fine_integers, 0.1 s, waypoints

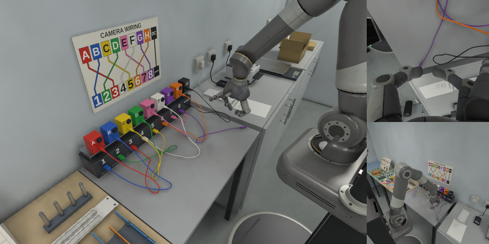R 478 -30 979, 9 -14 -99, 99 -7 10, 21, tips 0 -23 158, 30 125 157, 0 21 160, -30 125 157. Base. Camera 1 726 1558, 59 -54 -60, -67 -75 1
47815,-3043,97886,21843,20236,-393,2063,0,-2314,15781,3034,12481,15682,0,2079,16000,-3034,12474,15700,0,0,0

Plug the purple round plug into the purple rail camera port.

46077,-7945,93340,25200,15856,-1010,2094,0,-2425,15789,3034,12519,15707,0,2104,16020,-3034,12463,15728,-3,1,0
